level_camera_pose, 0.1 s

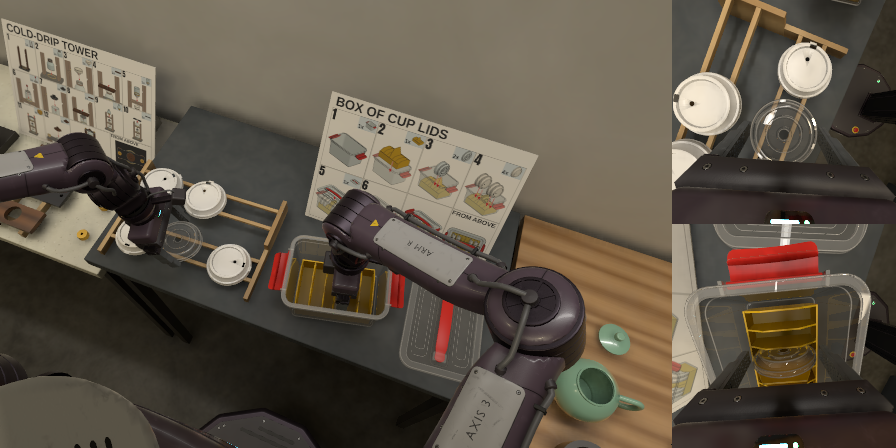R 66 868 333, 0 100 0, -13 0 -99, 98. L -281 871 424, 30 95 -1, -3 0 -100, 94. Base. Camera 944, 5 88 48, 100 -6 0
R516717333500600500487500401098 L430718356530595499497500400094 B500500500

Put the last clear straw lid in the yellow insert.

R517719333 L431711356532595498502497400091
